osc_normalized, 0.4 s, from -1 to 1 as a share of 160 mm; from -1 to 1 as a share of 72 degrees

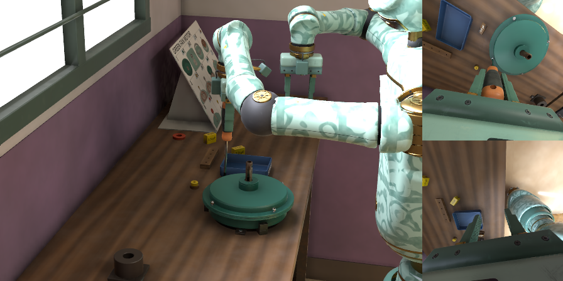R 381 -310 191, 0 0 -100, -99 -17 0, 52. L 528 -29 203, 3 2 -100, -24 97 1, 32. Base. Camera 243 1558 801, 19 -91 -37, -98 -21 1

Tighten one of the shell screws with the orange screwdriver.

[0.000, 0.000, 0.000, 0.000, 0.000, 0.000, 0.05, 0.013, 0.007, 0.000, 0.018, 0.008, -0.712, 0.59, 0.000, 0.000, 0.000]
